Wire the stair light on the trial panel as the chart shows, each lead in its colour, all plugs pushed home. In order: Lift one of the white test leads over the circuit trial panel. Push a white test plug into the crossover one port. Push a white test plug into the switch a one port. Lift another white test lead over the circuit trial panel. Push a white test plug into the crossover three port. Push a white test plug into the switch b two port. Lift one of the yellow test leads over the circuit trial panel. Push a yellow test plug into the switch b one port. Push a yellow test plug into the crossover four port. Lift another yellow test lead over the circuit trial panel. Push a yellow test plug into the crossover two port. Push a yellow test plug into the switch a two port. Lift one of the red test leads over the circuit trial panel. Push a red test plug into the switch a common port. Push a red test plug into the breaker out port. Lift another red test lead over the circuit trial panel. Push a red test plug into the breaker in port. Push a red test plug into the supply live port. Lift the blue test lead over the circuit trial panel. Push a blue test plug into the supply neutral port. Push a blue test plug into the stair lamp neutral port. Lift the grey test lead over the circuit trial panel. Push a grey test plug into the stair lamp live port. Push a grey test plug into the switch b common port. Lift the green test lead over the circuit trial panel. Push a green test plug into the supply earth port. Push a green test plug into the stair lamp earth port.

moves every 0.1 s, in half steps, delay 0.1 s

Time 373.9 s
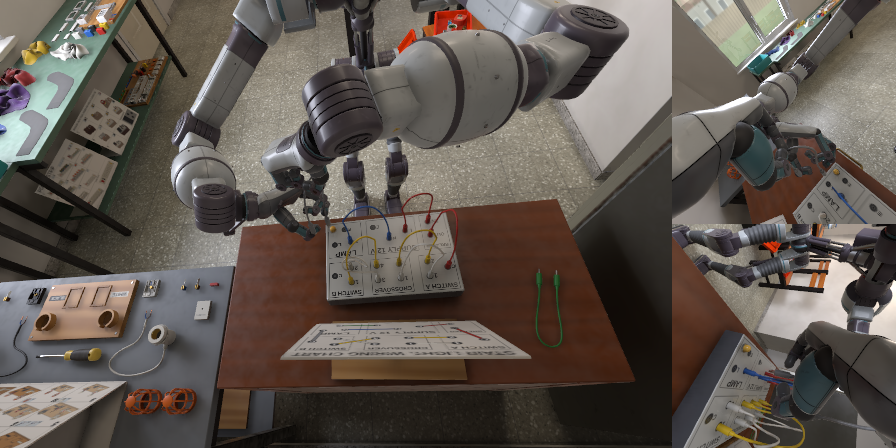C560 R466660338577551462540508591016t524532634i526582635m508554593e362658423 L463619334499600500595501469000t524450634i528435636m509444579e583594372

R520500492t500503500i500495500
R506500496t500504500i501495500
Rt500504500i501495500
Ri501495500
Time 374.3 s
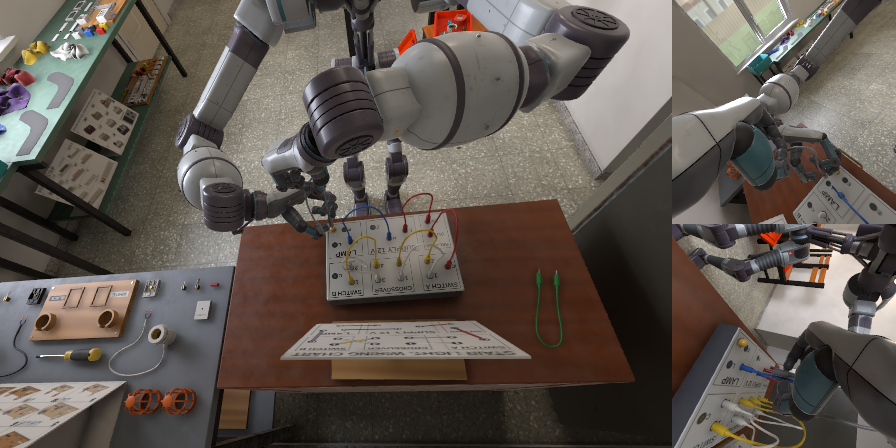C560 R470661337577551461541508591009t524536634i527575635m508554593e365659422 L463619334499600500595501469000t524450634i528435636m509444579e583594372

Rt499503499i500495500
Rt500504499i500495500
Rt500504500i500495500
Rt500504500i500495500
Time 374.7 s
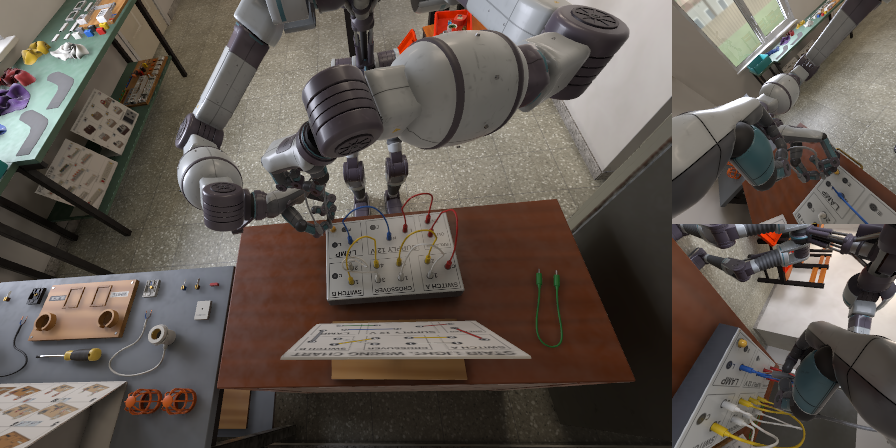C560 R470660337577551461541508591002t524540633i527570636m508554593e364660422 L463619334499600500595501469000t524450634i528435636m509444579e583594372

Rt500502499i500497498m500500499
Rt501508495i502492494m500500497
Rt502514493i503487491m500499496
Rt502515493i503487492m500500496
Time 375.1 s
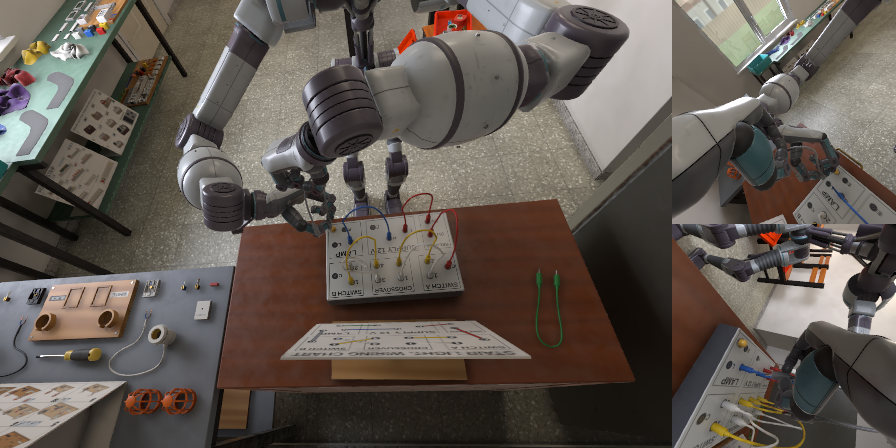C560 R470660337577551461541508591000t524541632i528567635m508554591e365660422 L463619334499600500595501469000t524450634i528435636m509444579e583594372

Rt502516493i502486492m500500496
Rm500500496
Rt503516493m500500496
Ri501486492m500500496
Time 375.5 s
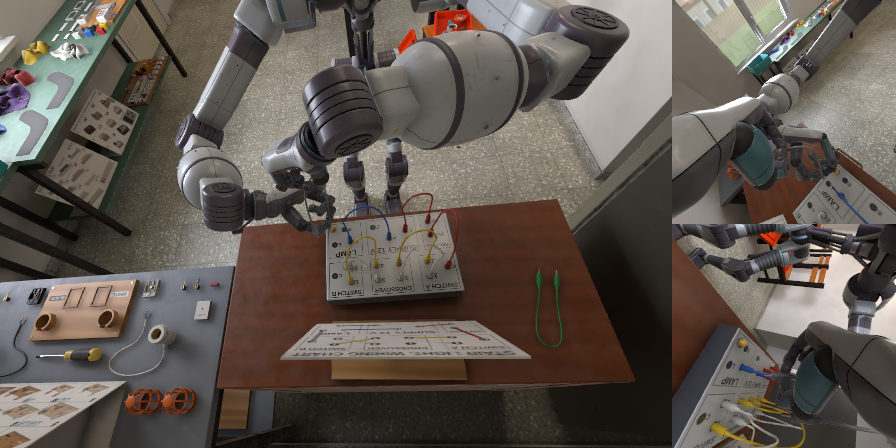C560 R470660337577551461541508591000t523542633i530567634m508554586e365660422 L463619334499600500595501469000t524450634i528435636m509444579e583594372

hold
Rm500500496
hold
hold
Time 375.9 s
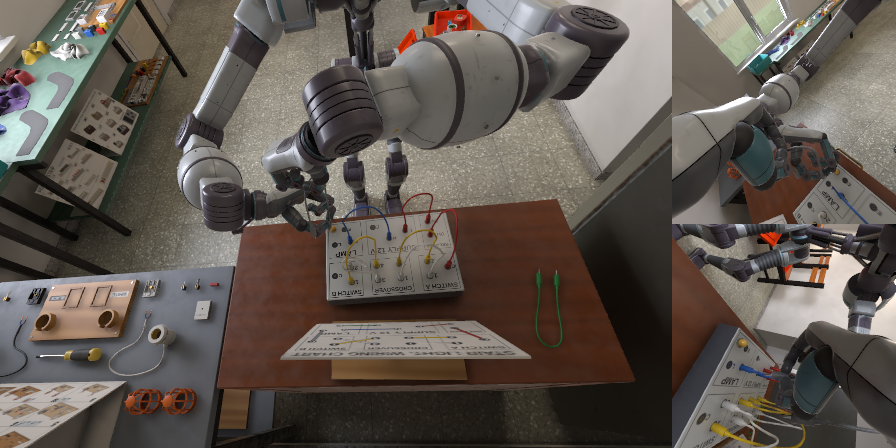C560 R470660337577551461541508591000t523542633i529567634m508554581e365660422 L463619334499600500595501469000t524450634i528435636m509444579e583594372

Rt504516492m500502498
hold
hold
hold
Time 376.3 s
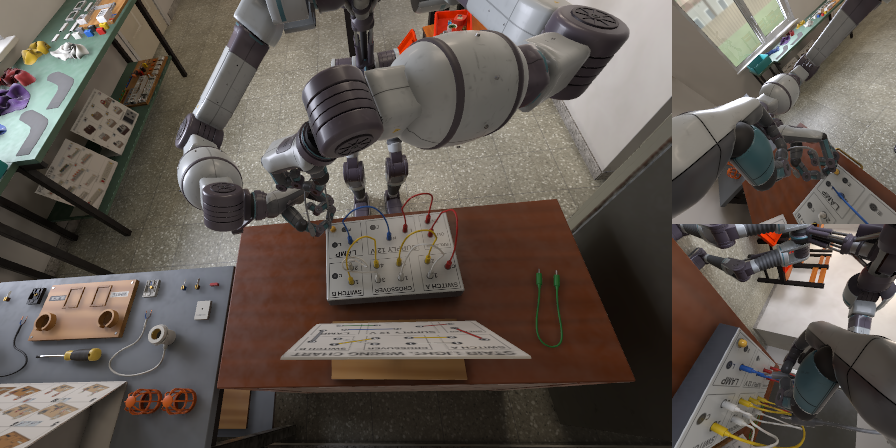C560 R470660337577551461541508591000t523542633i529567634m508556578e365660422 L463619334499600500595501469000t524450634i528435636m509444579e583594372

hold
R498510496508498496500 L500516496
R498522492516498490500 L502536494
R496534486524498487500 L502556490e504524500
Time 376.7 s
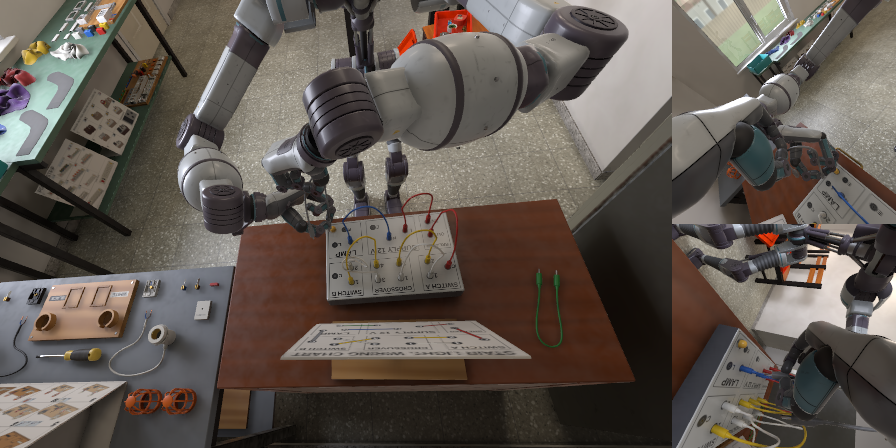C560 R470661337578551464540504592000t523542633i529567634m508556578e365660422 L463621334499600500595501469000t524450634i528435636m509444579e583594372

R496540484528498485500e524522493 L502564488
R496548486524498487500e522520496 L502568488
R498552492516500490500 L502566490
R500546498 L502554492
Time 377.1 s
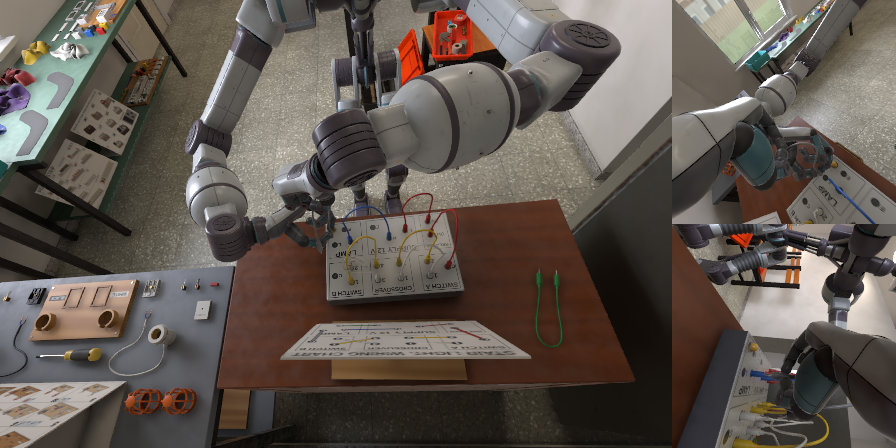C560 R469670335584548474538484591000t523542633i529567634m508556578e370664421 L464634331499600500595501469000t524450634i528435636m509444579e584600372

R500532500502500500500 L502538494
R500516502t505517491i502487493 L502518498
hold
R500500500
